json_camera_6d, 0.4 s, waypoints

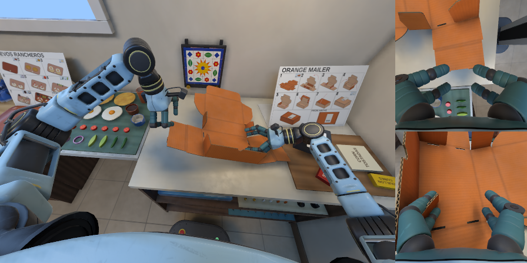R 230 44 612, -84 17 51, 17 -83 54, 84, tips 18 -50 131, 19 50 131, -19 50 131, -19 -50 131. L -97 -36 485, 18 63 76, -16 78 -61, 34, tips 19 25 110, 19 -25 110, -19 -25 110, -19 25 110. Base. Head 8 52. Camera 578, 0 -61 -79
{"right": {"position": [0.230, 0.044, 0.612], "rotation": [-0.513, -0.538, -0.668, 0.166, -0.826, 0.538], "gripper": 0.084, "thumb": [0.018, -0.050, 0.131], "index": [0.019, 0.050, 0.131], "middle": [-0.019, 0.050, 0.131], "ring": [-0.019, -0.050, 0.131]}, "left": {"position": [-0.097, -0.036, 0.485], "rotation": [0.970, 0.015, -0.241, -0.163, 0.779, -0.606], "gripper": 0.034, "thumb": [0.019, 0.025, 0.110], "index": [0.019, -0.025, 0.110], "middle": [-0.019, -0.025, 0.110], "ring": [-0.019, 0.025, 0.110]}, "base": [0.000, 0.000, 0.000], "head": [0.140, 0.907]}

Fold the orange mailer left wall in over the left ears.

{"right": {"position": [0.229, 0.047, 0.614], "rotation": [-0.506, -0.556, -0.660, 0.171, -0.814, 0.554], "gripper": 0.069, "thumb": [0.018, -0.037, 0.132], "index": [0.019, 0.051, 0.131], "middle": [-0.019, 0.051, 0.131], "ring": [-0.019, -0.089, 0.114]}, "left": {"position": [-0.062, -0.027, 0.465], "rotation": [0.981, 0.064, -0.181, -0.162, 0.779, -0.605], "gripper": 0.034, "thumb": [0.019, 0.025, 0.110], "index": [0.019, -0.026, 0.110], "middle": [-0.019, -0.025, 0.110], "ring": [-0.019, 0.025, 0.110]}, "base": [0.000, 0.000, 0.000], "head": [0.137, 0.908]}
